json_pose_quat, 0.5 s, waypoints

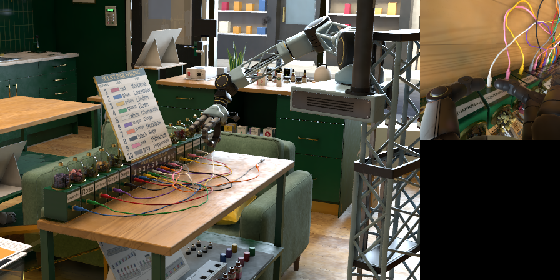R 768 -31 953, -10 53 -84, -25 80 54, 17, tips 0 -21 158, 30 124 157, 0 19 160, -30 124 157. Base. Camera -1014 1937 1569, 65 -73 -22, -74 -67 2
{"arm": {"position": [0.768, -0.031, 0.953], "rotation": [0.012, 0.134, -0.950, -0.283], "gripper": 0.017, "thumb": [0.000, -0.021, 0.158], "index": [0.030, 0.124, 0.157], "middle": [0.000, 0.019, 0.160], "ring": [-0.030, 0.124, 0.157]}, "base": [0.000, 0.000, 0.000]}

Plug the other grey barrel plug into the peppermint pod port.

{"arm": {"position": [0.701, -0.077, 0.976], "rotation": [-0.073, -0.121, -0.972, -0.189], "thumb": [0.000, -0.022, 0.158], "ring": [-0.030, 0.125, 0.157]}}
